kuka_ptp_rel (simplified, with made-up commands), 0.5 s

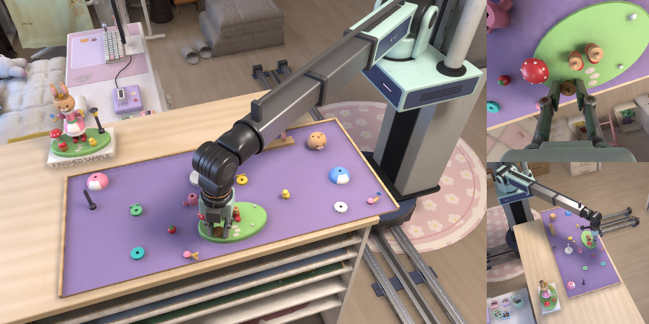R joints -33 92 217 217 -3 -90 148, 807 489 883, 5 -2 -100, -90 42 -6, 26. Torso joints 591. Base. Camera 879 1042 1669, -17 -68 -71, -96 29 -4

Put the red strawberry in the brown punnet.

PTP_REL {A1 0.14, A2 1.29, A3 0.7, A4 0.7, A5 0.00, A6 -1.27, A7 -0.20}
GRIP(37.8)
